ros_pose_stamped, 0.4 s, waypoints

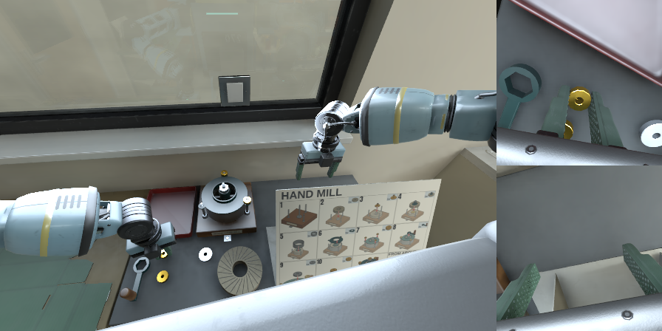R 485 -320 961, -2 -1 -100, -12 -99 1, 97. L 387 187 828, 1 0 -100, 15 -99 0, 23. Base. Head -12 45. Camera 109 -17 1433, 69 -15 -71, -21 -98 0
right_pose: {position: {x: 0.4853, y: -0.3198, z: 0.9605}, orientation: {x: 0.998, y: -0.059, z: -0.008, w: 0.006}}
right_gripper: {position: 0.0967}
left_pose: {position: {x: 0.3870, y: 0.1874, z: 0.8278}, orientation: {x: -0.997, y: -0.076, z: -0.003, w: 0.001}}
left_gripper: {position: 0.0230}
base: {forward: 0.0000, left: 0.0000, turn_left: 0.000}
head: {pan: -0.210, tilt: 0.785}

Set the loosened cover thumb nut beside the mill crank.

right_pose: {position: {x: 0.4865, y: -0.3201, z: 0.9607}, orientation: {x: 0.998, y: -0.059, z: -0.007, w: 0.005}}
left_pose: {position: {x: 0.3870, y: 0.1874, z: 0.8098}, orientation: {x: -0.997, y: -0.075, z: -0.004, w: 0.000}}
left_gripper: {position: 0.0140}
base: {forward: -0.0006, left: 0.0000, turn_left: 0.000}
head: {pan: -0.208, tilt: 0.785}
